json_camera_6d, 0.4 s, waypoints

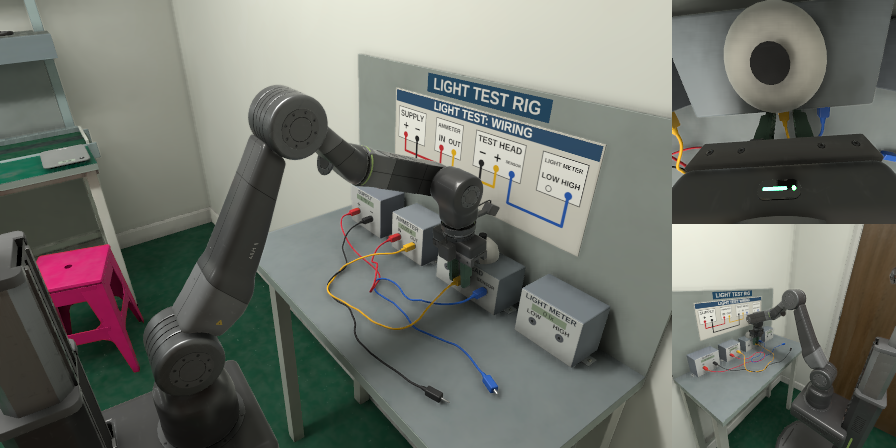R 272 119 1031, 16 83 54, 54 39 -75, 24. Base. Camera 1537, -4 -87 -49
{"arm": {"position": [0.272, 0.119, 1.031], "rotation": [0.826, -0.411, 0.386, 0.541, 0.387, -0.747], "gripper": 0.024}, "base": [0.000, 0.000, 0.000]}

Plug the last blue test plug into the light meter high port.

{"arm": {"position": [0.256, 0.101, 1.003], "rotation": [0.851, -0.394, 0.346, 0.498, 0.402, -0.769], "gripper": 0.024}, "base": [0.000, 0.000, 0.000]}
